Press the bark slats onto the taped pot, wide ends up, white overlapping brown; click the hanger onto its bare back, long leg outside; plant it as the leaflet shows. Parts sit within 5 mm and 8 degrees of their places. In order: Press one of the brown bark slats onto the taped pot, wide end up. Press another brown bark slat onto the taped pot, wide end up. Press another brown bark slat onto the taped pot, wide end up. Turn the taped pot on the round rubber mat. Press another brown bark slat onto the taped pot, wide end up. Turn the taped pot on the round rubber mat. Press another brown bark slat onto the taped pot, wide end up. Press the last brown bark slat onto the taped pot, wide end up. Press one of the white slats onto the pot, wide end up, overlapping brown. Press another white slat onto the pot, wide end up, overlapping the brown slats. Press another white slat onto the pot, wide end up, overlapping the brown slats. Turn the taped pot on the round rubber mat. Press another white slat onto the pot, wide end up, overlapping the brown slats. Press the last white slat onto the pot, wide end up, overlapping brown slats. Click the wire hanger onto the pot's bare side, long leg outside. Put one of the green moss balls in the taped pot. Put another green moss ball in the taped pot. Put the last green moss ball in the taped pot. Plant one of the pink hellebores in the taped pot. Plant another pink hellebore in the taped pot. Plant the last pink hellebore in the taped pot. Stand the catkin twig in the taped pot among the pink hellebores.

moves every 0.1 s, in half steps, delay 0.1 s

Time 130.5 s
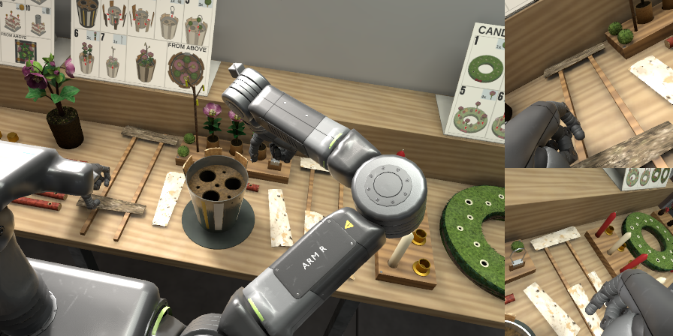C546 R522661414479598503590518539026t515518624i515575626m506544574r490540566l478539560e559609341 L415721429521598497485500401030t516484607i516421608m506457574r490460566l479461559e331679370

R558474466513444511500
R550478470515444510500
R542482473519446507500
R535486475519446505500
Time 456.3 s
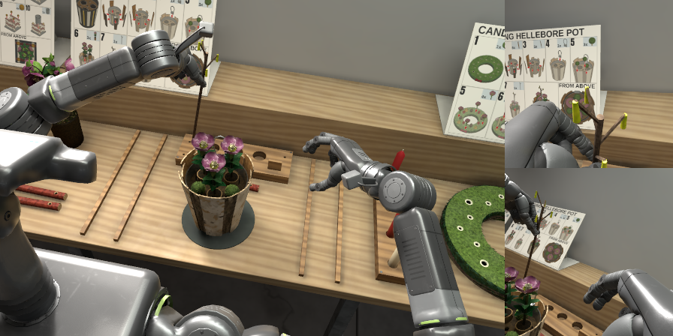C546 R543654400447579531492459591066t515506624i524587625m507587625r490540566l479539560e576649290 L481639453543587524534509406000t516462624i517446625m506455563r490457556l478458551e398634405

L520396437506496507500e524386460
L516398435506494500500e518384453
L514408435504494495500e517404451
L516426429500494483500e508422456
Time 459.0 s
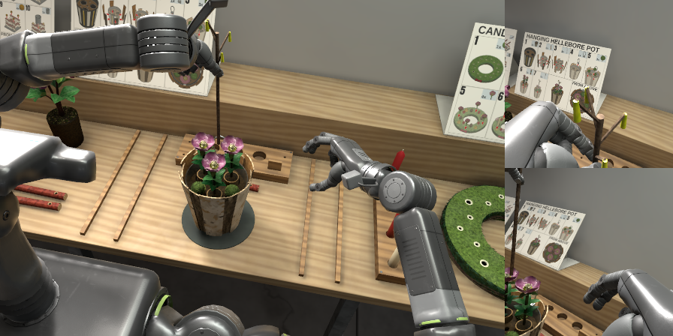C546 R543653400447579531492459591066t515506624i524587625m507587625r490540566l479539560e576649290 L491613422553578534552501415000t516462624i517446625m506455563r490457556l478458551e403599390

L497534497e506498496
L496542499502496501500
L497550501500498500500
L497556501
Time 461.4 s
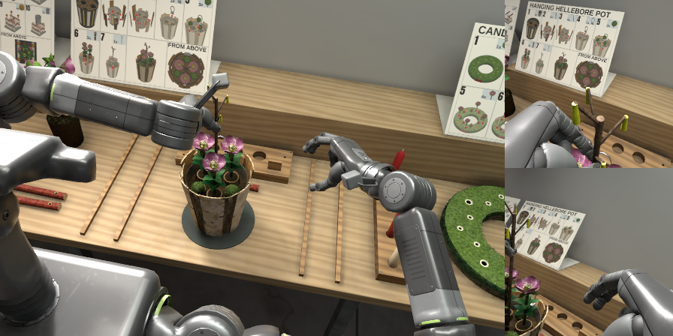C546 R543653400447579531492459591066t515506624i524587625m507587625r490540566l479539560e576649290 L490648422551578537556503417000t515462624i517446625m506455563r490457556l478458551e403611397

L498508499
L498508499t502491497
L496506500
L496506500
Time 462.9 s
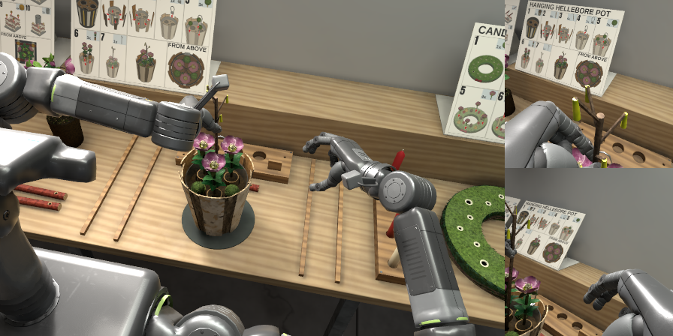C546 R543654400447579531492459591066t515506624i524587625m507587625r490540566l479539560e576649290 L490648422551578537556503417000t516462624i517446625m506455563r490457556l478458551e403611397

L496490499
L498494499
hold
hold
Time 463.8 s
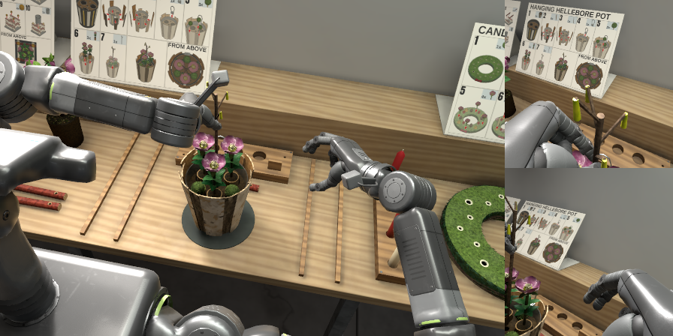C546 R543653400447579531492459591066t515506624i524587625m507587625r490540566l479539560e576649290 L490646422551578537556503417000t516462624i517446625m506455563r490457556l478458551e403611397

L498510499
L498512499e503500499
L498512499
L498510499
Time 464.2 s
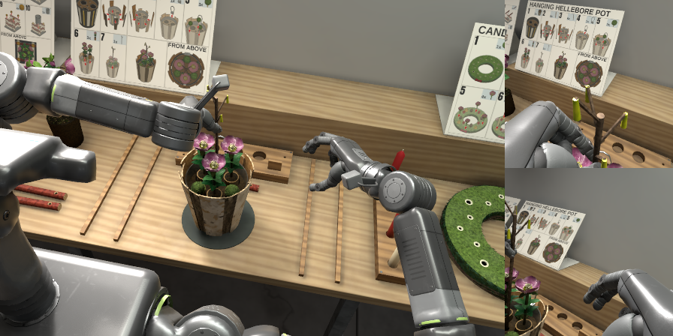C546 R543654400447579531492459591066t515506624i524587625m507587625r490540566l479539560e576649290 L490649422551578537556503417000t516462624i517446625m506455563r490457556l478458551e403611397

L498508499
L496506499
L496506499
hold
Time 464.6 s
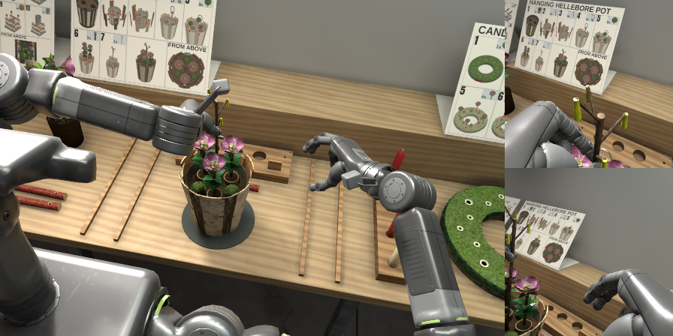C546 R543653400447579531492459591066t515506624i524587625m507587625r490540566l479539560e576649290 L490651422551578537556503417000t516462624i517446625m506455563r490457556l478458551e403612397

hold
hold
L497502501
L497504501
L497508501
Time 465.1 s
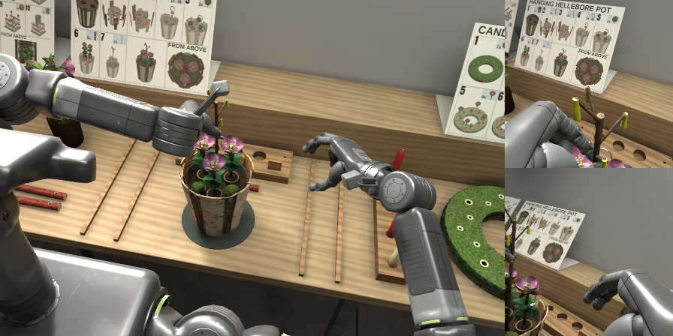C546 R543653400447579531492459591066t515506624i524587625m507587625r490540566l479539560e576649290 L490651422551578537556503417000t516462624i517446625m506455563r490457556l478458551e403612397

L497510501
L497516503
L495518502
L495520502
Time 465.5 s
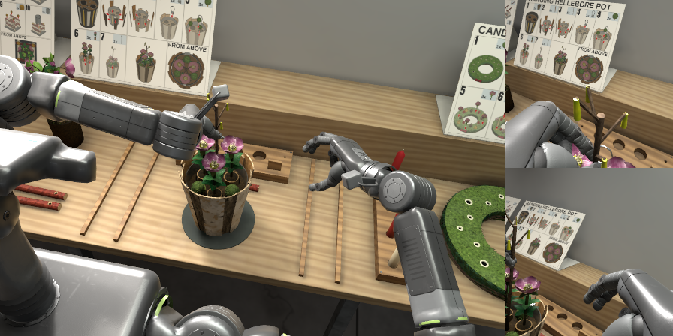C546 R543653400447579531492459591066t515506624i524587625m507587625r490540566l479539560e576649290 L490654423550578537556503417000t516462624i517446625m506455563r490457556l478458551e403614398

L495520502
L497520503
L497518503
L495516502
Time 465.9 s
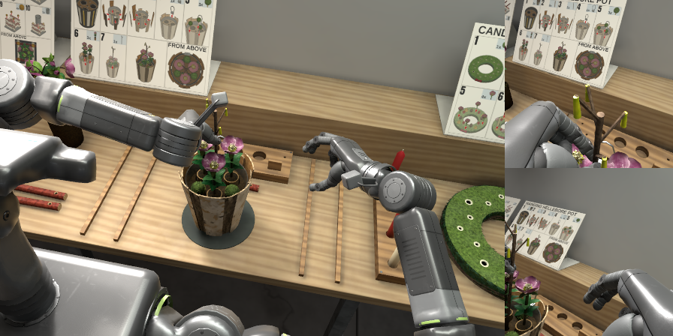C546 R543653400447579531492459591066t515506624i524587625m507587625r490540566l479539560e576649290 L490659423551578537556503417000t516462624i517446625m506455563r490457556l478458551e403616399

L496512500
L496506500
L498502499
L500502496t499491497
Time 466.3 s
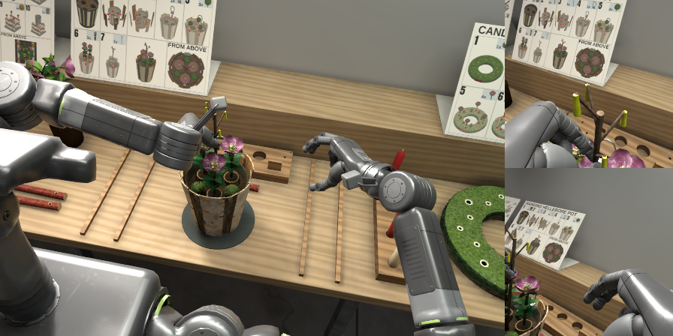C546 R543653400447579531492459591066t515506624i524587625m507587625r490540566l479539560e576649290 L490661424551578537556503417000t517462624i517446625m506455563r490457556l478458551e403618400

L504502491e510494495
L506502489
L505502491
L502502494
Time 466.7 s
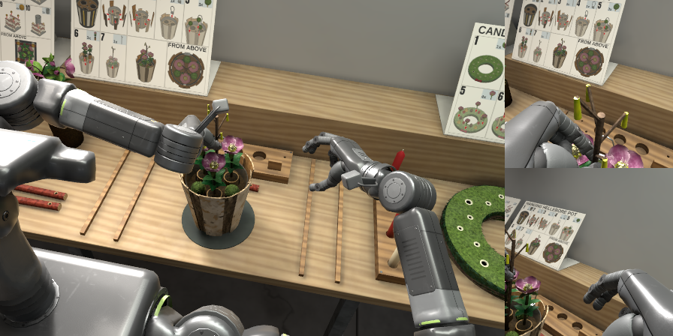C546 R543653400447579531492459591066t515506624i524587625m507587625r490540566l479539560e576649290 L491661422551578537556503417000t516462624i517446625m506455563r490457556l478458551e404617399

hold
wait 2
Lt500495499i501506498
Lt501500500i500501500
Lt500501500i500499500
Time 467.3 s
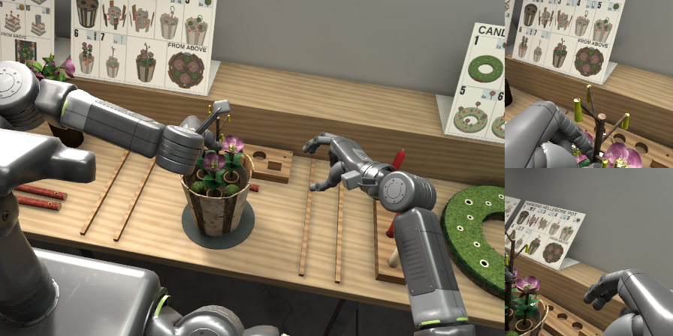C546 R543653400447579531492459591066t515506624i524587625m507587625r490540566l479539560e576649290 L491661422551578537556503417000t516463624i517446626m506455563r490457556l478458551e405617399

Lt500501500i500498500
Lt500502500i500498500
Lt500503500i500497500
Lt499509500i498490500m500502503r500500503l501502502
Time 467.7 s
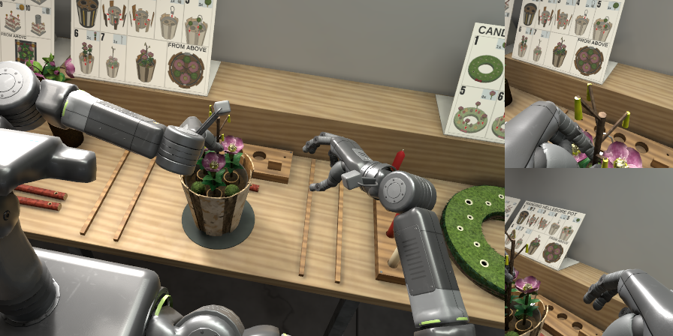C546 R543654400447579531492459591066t515506624i524587625m507587625r490540566l479539560e576649290 L491661422551578537556503417001t516465624i517443626m506455563r490457556l478458551e405617399

Li498490500m500503505r500501504l501502503
Lm500501507r500502507l501502506
Ll500501505
Lm500500503r500500504l500501503
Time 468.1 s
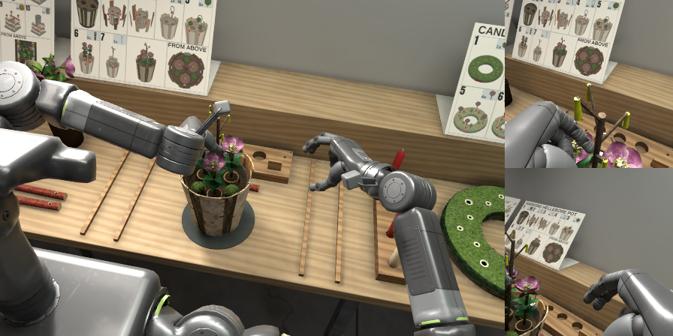C546 R543653400447579531492459591066t515506624i524587625m507587625r490540566l479539560e576649290 L491661422551578537556503417013t515473624i515433626m506457569r490459561l479461556e405617399

Lm500500502r500500502l500500502
Lm500500502r500500502
Lm500500502l501500502
Lm500500502r500500502
Lm500500502r500501501
Lm500499502
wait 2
L496496499
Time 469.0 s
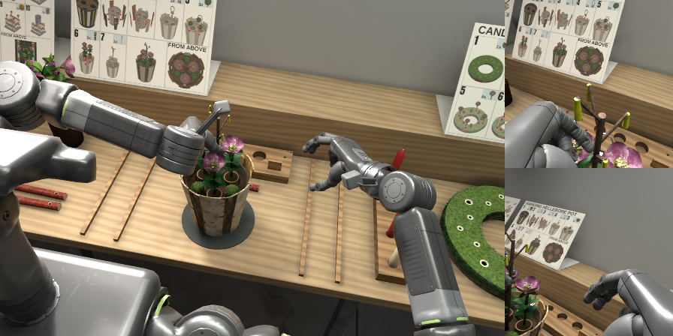C546 R543653400447579531492459591066t515506624i524587625m507587625r490540566l479539560e576649290 L491661422551578537556503417014t515474624i515433626m506457574r490460566l479461560e405617399

L494494498
L491490495
L488484493
L485478490
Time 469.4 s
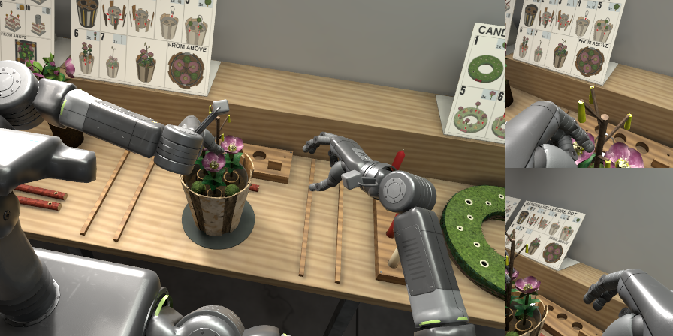C546 R543653400447579531492459591066t515506624i524587625m507587625r490540566l479539560e576649290 L490660421551578537556503417014t515474624i515433626m506457574r490460566l479461560e404616399

L480470486
L473462481
L465454480500504500500
L456454481501510503500e455470494
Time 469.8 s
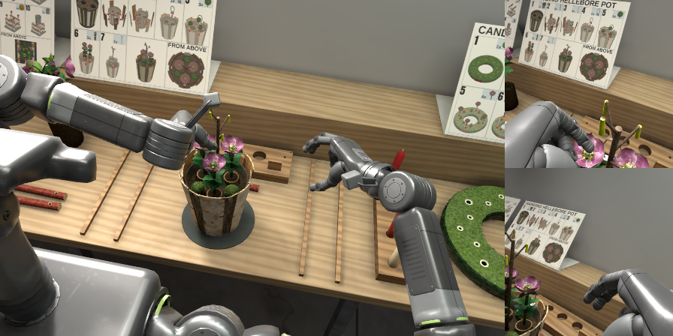C546 R543653400447579531492459591066t515506624i524587625m507587625r490540566l479539560e576649290 L486654418551578537556503417014t515474624i515433626m506457574r490460566l479461560e401614398

L447462488502520505500
L435478497503532510500
L425494506505544510500
L415506515506552511500
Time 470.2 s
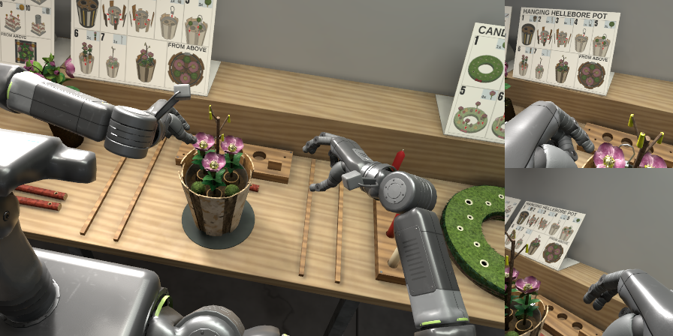C546 R543653400447579531492459591066t515506624i524587625m507587625r490540566l479539560e576649290 L475648416553580530541507409014t515474624i515433626m506457574r490460566l479461560e387610398

L409514519511556511500e345542486
L405518519516556508500e339550468
L404518515521556506500
L404516511524556505500
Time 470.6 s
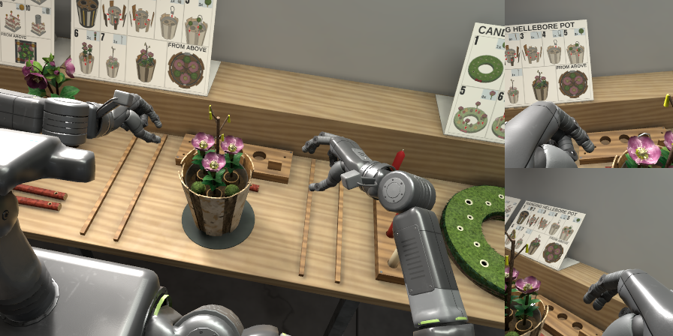C546 R542653400447579531492459591066t515506624i524587625m507587625r490540566l479539560e576649290 L457651419556581516503517402014t515474624i515433626m506457574r490460566l479461560e356618395

L408514506526552504500
L417510498527546502500
L436506495524536498500
L453502493518526498500
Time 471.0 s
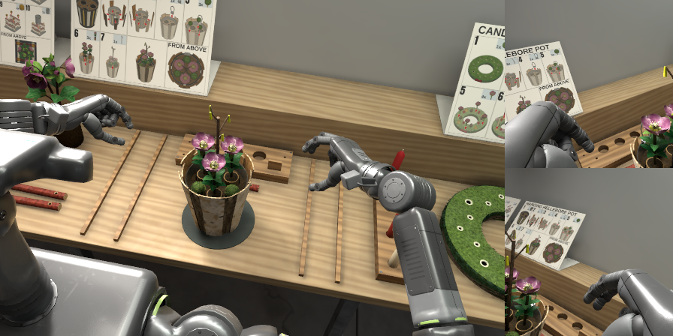C546 R542653400447579531492459591066t515506624i524587625m507587625r490540566l479539560e576649290 L440654419558580511470534411014t515474624i515433626m506457574r490460566l479461560e329631381

L474500494511516498500
L490498498
hold
hold
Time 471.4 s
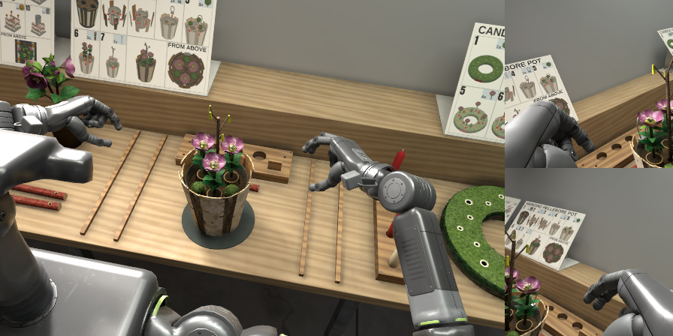C546 R542653400447579531492459591066t515506624i524587625m507587625r490540566l479539560e576649290 L436654418560579511462541417014t515474624i515433626m506457574r490460566l479461560e321635373

hold
hold
hold
L499500502
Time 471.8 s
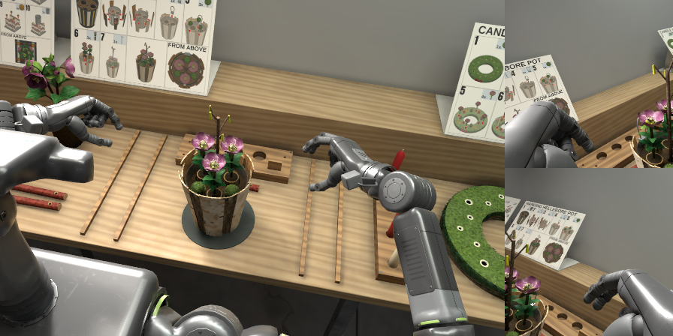C546 R542653400447579531492459591066t515506624i524587625m507587625r490540566l479539560e576649290 L436654418560579511462541417014t515474624i515433626m506457574r490460566l479461560e321635373

hold
hold
hold
hold
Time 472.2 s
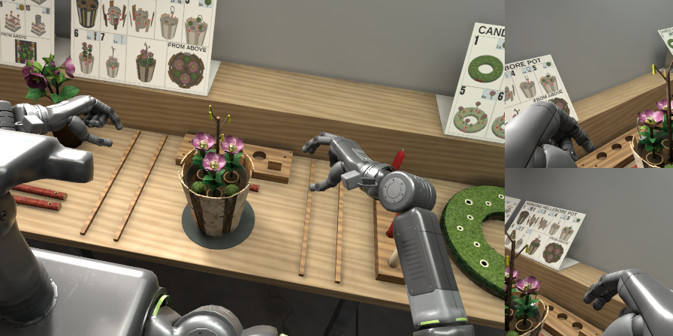C546 R542653400447579531492459591066t515506624i524587625m507587625r490540566l479539560e576649290 L436654418560579511462541417014t515474624i515433626m506457574r490460566l479461560e321635373

done
